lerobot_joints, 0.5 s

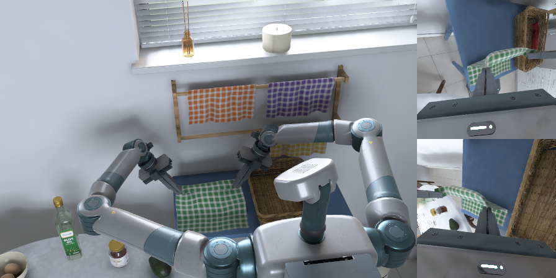R joints 101 15 -103 90 111 -52 68, 622 118 142, 0 50 -87, 0 -87 -50, 2. L joints 93 62 -93 87 122 -77 21, 623 353 142, 0 -54 -84, 0 -84 54, 2. Torso joints 615. Base. Camera -752 311 1364, 81 -5 -58, -10 -99 -5
{"right_j1.pos": 100.6, "right_j2.pos": 15.1, "right_j3.pos": -102.9, "right_j4.pos": 89.6, "right_j5.pos": 111.3, "right_j6.pos": -51.6, "right_j7.pos": 67.9, "right_grip.pos": 1, "left_j1.pos": 93.1, "left_j2.pos": 62.1, "left_j3.pos": -92.7, "left_j4.pos": 86.9, "left_j5.pos": 121.7, "left_j6.pos": -76.9, "left_j7.pos": 21.1, "left_grip.pos": 1, "t1.pos": 615.2, "forward.pos": 0.0, "left.pos": 0.0, "turn_left.pos": 0.0}

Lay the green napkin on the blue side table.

{"right_j1.pos": 100.8, "right_j2.pos": 12.7, "right_j3.pos": -107.5, "right_j4.pos": 90.3, "right_j5.pos": 108.4, "right_j6.pos": -50.8, "right_j7.pos": 71.0, "right_grip.pos": 0, "left_j1.pos": 92.2, "left_j2.pos": 62.6, "left_j3.pos": -97.0, "left_j4.pos": 89.9, "left_j5.pos": 119.6, "left_j6.pos": -71.8, "left_j7.pos": 21.0, "left_grip.pos": 0, "t1.pos": 614.3, "forward.pos": 0.0, "left.pos": 0.0, "turn_left.pos": 0.0}
